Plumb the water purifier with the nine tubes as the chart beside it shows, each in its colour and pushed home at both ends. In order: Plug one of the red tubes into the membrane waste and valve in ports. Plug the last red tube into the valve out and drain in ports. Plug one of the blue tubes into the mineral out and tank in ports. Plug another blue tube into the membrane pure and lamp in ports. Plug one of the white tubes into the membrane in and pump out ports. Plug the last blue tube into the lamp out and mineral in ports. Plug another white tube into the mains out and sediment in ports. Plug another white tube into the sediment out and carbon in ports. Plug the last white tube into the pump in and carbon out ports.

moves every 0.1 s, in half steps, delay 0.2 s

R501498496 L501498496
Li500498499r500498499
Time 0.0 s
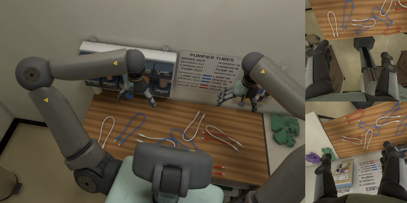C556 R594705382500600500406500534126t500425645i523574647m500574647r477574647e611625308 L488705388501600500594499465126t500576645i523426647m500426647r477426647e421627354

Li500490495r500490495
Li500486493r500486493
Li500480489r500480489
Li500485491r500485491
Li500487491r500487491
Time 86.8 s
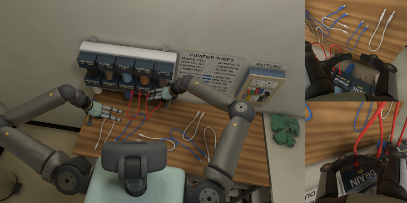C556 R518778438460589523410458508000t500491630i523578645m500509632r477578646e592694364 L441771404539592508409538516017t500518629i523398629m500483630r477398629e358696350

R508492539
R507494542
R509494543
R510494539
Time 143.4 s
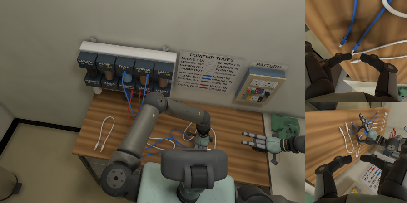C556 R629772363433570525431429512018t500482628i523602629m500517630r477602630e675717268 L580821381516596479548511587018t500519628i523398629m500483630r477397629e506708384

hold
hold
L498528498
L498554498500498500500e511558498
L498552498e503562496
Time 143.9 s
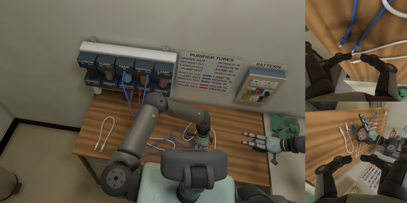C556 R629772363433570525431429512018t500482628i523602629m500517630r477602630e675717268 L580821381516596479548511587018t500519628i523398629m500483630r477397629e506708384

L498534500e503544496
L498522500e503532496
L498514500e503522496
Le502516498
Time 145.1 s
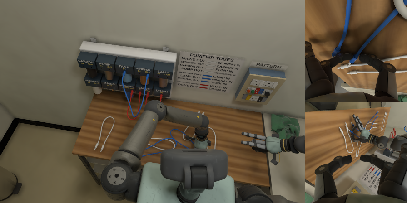C556 R629772363433570525431429512018t500482628i523602629m500517630r477602630e675717268 L581834381517597480547510588011t500515628i523398629m500486631r477397629e507722383

Lt500494496i500503502m500513492r500502502
Lt500486491i500506505m500524482r500505504
Lt500481487i500506505m500530475r500507506
Lt500483490i500506505m500525481r500506505
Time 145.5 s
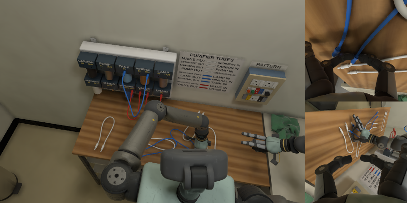C556 R629772363433570525431429512018t500482628i523602629m500517630r477602630e675717268 L581834381517597480547510588007t500514628i523398630m500489630r477397629e507722383

Li500506505m500524482r500506505
Lt500486492i500507505m500522485r500506505
Lt500484490i500507504m500525481r500507505
Lt500482488i500507504m500528478
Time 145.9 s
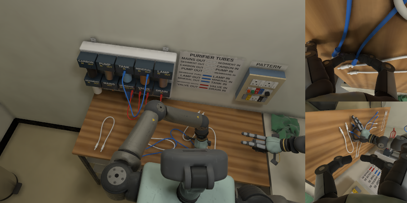C556 R629772363433570525431429512018t500482628i523602629m500517630r477602630e675717268 L581834381516597480547510588004t500513628i523406636m500491630r477404635e507722383

Lt500480486i500507504m500530475
Li500507504r500502501
Lr500502501
Li500507504m500531474r500502501
Lr500503502
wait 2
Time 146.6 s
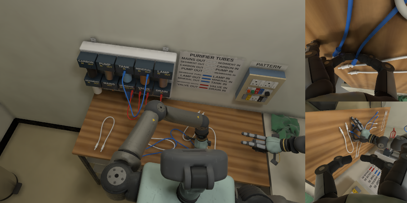C556 R629772363433570525431429512018t500482628i523602629m500517630r477602630e675717268 L580834381516596479547511588004t500512628i523411639m500491631r477414642e507722383

R492498500498502502500t500496500m500503500 L498472500
R485500503493504503500t500495500m500505500 L498442500
R481502504489506506500 L498416498t500481487i500507504m500529476
R478502506486508507500 L499398496t500484490i500507503m500525481r500501500
R476502505486508507500 L499390494t500487492i500507503m500521486r500502501e485426505
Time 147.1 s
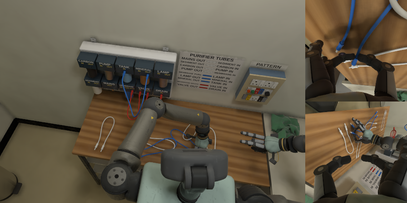C556 R627772364432570524432428516024t500479628i523602629m500520630r477602630e675717269 L581825381516597480547511588004t500512628i523416642m500491631r477415643e505718384

R477502503486508507500 L499392494t500488493i500506503m500520487r500502501
R477502503486508507500 L500392492t500486491i500503501m500523484r500502501
R478504506488508508500 L499392494t500484489i500500501m500525481r500501500
R476504507488508508500 L499392496t500482487i500499499m500528478
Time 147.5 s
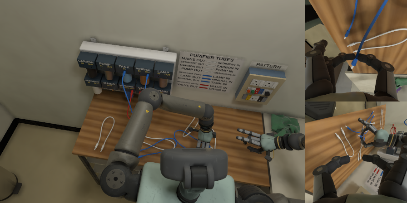C556 R623773365430568521438427528027t500477628i523602629m500522630r477602630e675714273 L581802380517597480547510588004t500512629i523424646m500491631r477417643e501703385

R476502505486510507500 L499392496t500480486i500498499m500530475r500501500
R476502505486510507500 L499392496t500479484m500531473r500502501
R478502506486508507500 L499392496r500503501
R478502506486508507500 L498392498e499432473
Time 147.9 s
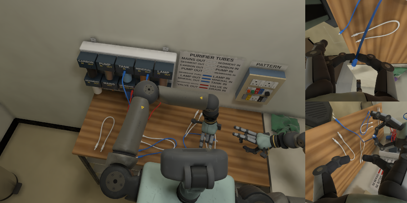C556 R618774367427566518444427540027t500477628i523602629m500522630r477602630e676712276 L581778379517596480547510588003t500512629i523423645m500491631r477419644e497689384

R478502506487508505500 L498394498502500502500e502434470
R476502505486508507500 L498392498e504442470
R476502505488508508500 L496392497e505444468
R476504505488508508500 L496394499e506442462
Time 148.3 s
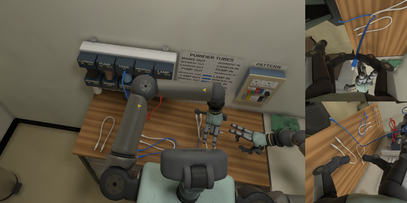C556 R613775368425564516451429551027t500477628i523602629m500522630r477602630e676711280 L582754379516597480547510588003t500511629i523423645m500491631r477422645e495675379

R476504505486508507500 L498392498e511440455
R476502505486510507500 L499392496e514432444
R478502506486510507500e501504516 L496394497e517434436
R479502504486508507500 L496394497e523438429
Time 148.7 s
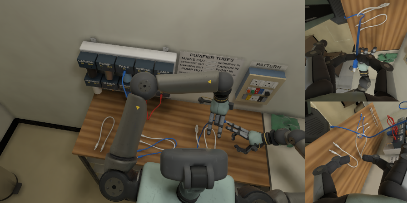C556 R609776370422561514458433561027t500477628i523602629m500522630r477602630e676709284 L582730379517597480547510588000t500510628i523423645m500493630r477422645e495662371

R477504503486508507500 L496396499500496500500e526444426
R476502505486508507500 L486408509498484502500e519458441
R476504505486508507500 L476424515496474501500e509472459
R476504507486508507500 L471446521496466501500e492480478
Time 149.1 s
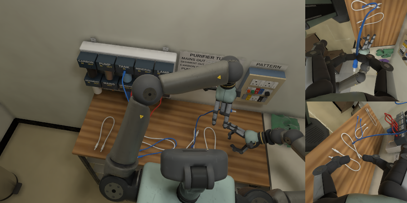C556 R604777371419558512466438571027t500477628i523602629m500522630r477602630e676710288 L581707379517597480544510589000t500510628i523423645m500493630r477422645e498647356

R476504507486508507500 L471466522498462502500e485488493
R476502505488510508500 L469478522498464502500e481494502
R477502503486510507500 L471484521496464501500t500482487m500528477r500501501e477496503
R478502506486508507500 L472488519496464501500t500485490i500503501m500524482r500504502
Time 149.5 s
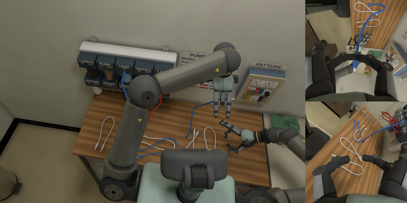C556 R599778373417555511474444579027t500477628i523602629m500522630r477602630e676709292 L576696384521596483520513597000t500510628i523423645m500493630r477422645e496642350

R478502506486508507500 L472488519498462502500t500488493i500505502m500520487r500506502
R478504506486508507500 L471490521498462502500t500491494i500504502m500516490r500503501e477498503
R476504505486508507500 L469490520496464501500i500500501e477498501
R476502505488508508500 L469490520496464501500i500498499r500497499e479496502
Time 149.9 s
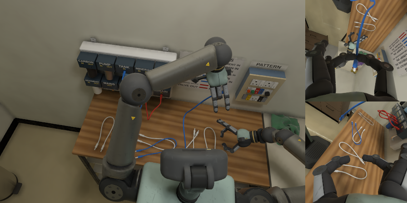C556 R595779375415551511482452586027t500477628i523602629m500522630r477602630e675710295 L570694389525596486492516598000t500510629i523426646m500493631r477426647e490641352

R476502505488510508500 L471488521498464502500e482498500
R478502506487510505500 L472488519498464502500t500490494i500498499e485500503
R479502504487508505500 L472490519498464502500e484500501
R476504505486508507500 L471490521498464502500e484496497
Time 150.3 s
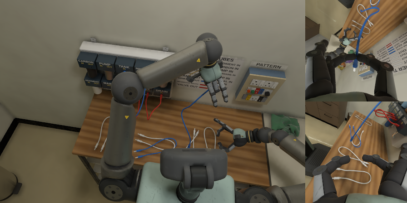C556 R590780376413547512491460591027t500477628i523602629m500522630r477602630e675711298 L564692394527596491465519592000t500511629i523425646m500493631r477424646e484640352

R476504505486508507500 L472490519496464501500e488498498
R478502506486508507500 L472488519496462501500e489496496
R478502506486510507500 L471488521498462502500e491496494
R476504505486510507500 L471488521498464502500e495498497
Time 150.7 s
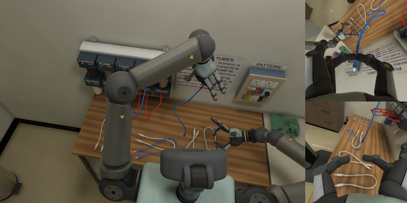C556 R585781378411544512498470596027t500477628i523602629m500522630r477602630e674712301 L559690399529596495441521578000t500511629i523423646m500493631r477424646e479640352

R476504505488508508500 L472490519496464501500e497498495
R478504506486508507500 L471490521496464501500e497496493
R479502504486508507500 L471490521498464502500e499498496
R477502503486508507500 L474490519498464502500e502500498
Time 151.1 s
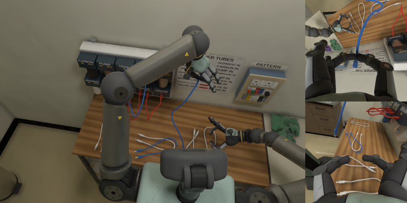C556 R581782380410540513506481598027t500477628i523602629m500522630r477602630e674714304 L553688404528596501421523557000t500511629i523423646m500493631r477424646e477639351

R476504505486508507500 L472490519496462501500e505498495
R476504505486510507500 L471488521496462501500e506496491
R478502506486510507500 L471488521498464502500e509498494
R477502503486508507500 L474490519498464502500e513498495
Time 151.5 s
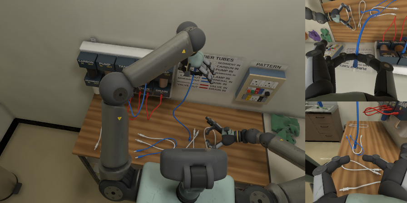C556 R576783381408537515513492599027t500477628i523602629m500522630r477602630e673716307 L547686409527596506408524532000t500511629i523423646m500493631r477424646e476638349

R478502506488508508500 L474490519498464502500e514496493
R483502505491506506500 L477492514498474502500e511498494
R487502501493504503500 L484494509498482500500e511500498
L491496504498490500500
